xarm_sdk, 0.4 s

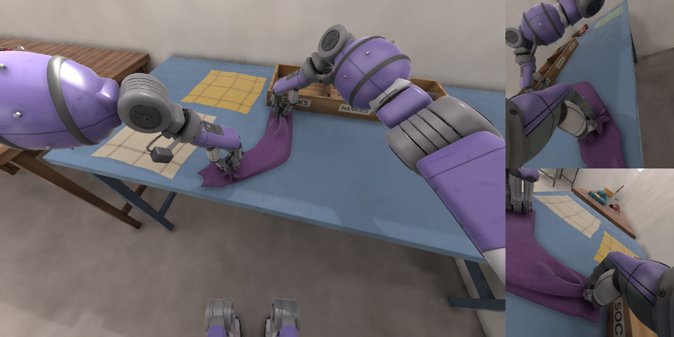R 679 -98 25, 0 -1 -100, 31 95 -1, 0, tips 16 42 122, 20 58 125, 4 56 125, -12 51 122. L 456 63 25, 0 0 -100, -37 93 0, 0, tips 17 -43 122, 22 -58 125, 4 -54 124, -12 -52 122. Base. Head 0 54. Camera 196 0 373, 59 0 -81, 0 -100 0
right.set_servo_cartesian([678.6, -97.5, 25.0, -179.7, 0.1, 162.2])
right.set_gripper_position(0)
right.move_thumb(16.4, 42.5, 122.3)
right.move_index(20.0, 57.9, 125.5)
right.move_middle(3.7, 55.8, 124.5)
right.move_ring(-12.5, 51.4, 121.5)
left.set_servo_cartesian([456.5, 63.1, 25.1, -179.9, -0.1, -158.5])
left.set_gripper_position(0)
left.move_thumb(17.1, -43.5, 122.4)
left.move_index(21.6, -57.9, 125.4)
left.move_middle(3.6, -53.8, 123.5)
left.move_ring(-12.2, -52.0, 121.9)
base.move(0.0, 0.0, 0.0)
head.move(0.0, 54.0)

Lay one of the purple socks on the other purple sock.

right.set_servo_cartesian([678.8, -96.9, 23.4, -179.7, 0.2, 162.1])
right.move_thumb(17.5, 58.1, 115.5)
right.move_index(19.8, 44.2, 120.3)
right.move_middle(4.2, 50.2, 121.8)
right.move_ring(-12.5, 51.8, 121.5)
left.set_servo_cartesian([456.7, 63.2, 23.1, -179.9, -0.1, -158.5])
left.move_thumb(18.1, -59.3, 115.3)
left.move_index(20.3, -45.1, 120.1)
left.move_middle(4.3, -51.6, 122.2)
base.move(0.0, -0.1, 0.0)
head.move(-0.1, 54.0)
